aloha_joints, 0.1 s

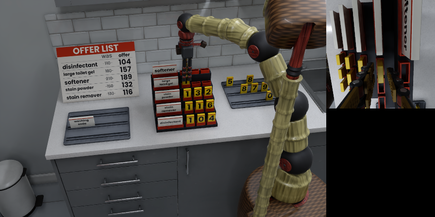R joints -11 17 15 70 0 77 -59, 662 119 220, 1 0 -100, 94 -35 1, 26. Torso joints 150. Base. Camera -540 814 1142, 70 -33 -63, -45 -89 -3
[-0.187, 0.303, 0.258, 1.230, -0.005, 1.337, -1.024, 0.20, 0.150, 0.000, 0.000, 0.000]

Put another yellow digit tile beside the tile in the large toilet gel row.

[-0.163, 0.312, 0.221, 1.184, -0.004, 1.412, -1.048, 0.20, 0.150, 0.000, 0.000, 0.000]
